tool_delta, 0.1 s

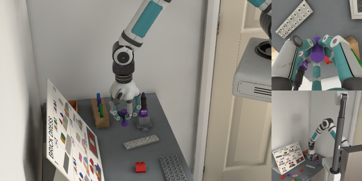R -42 829 1267, 1 100 1, -37 0 93, 23, tips 0 -17 146, 18 -6 146, 12 17 146, -12 16 145, -17 -5 146. Base. Camera 1669, 0 50 87, 100 0 0

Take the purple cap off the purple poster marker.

R504499532500501500485t500522486i469509478m481475480r519477480l531509478 B500500500
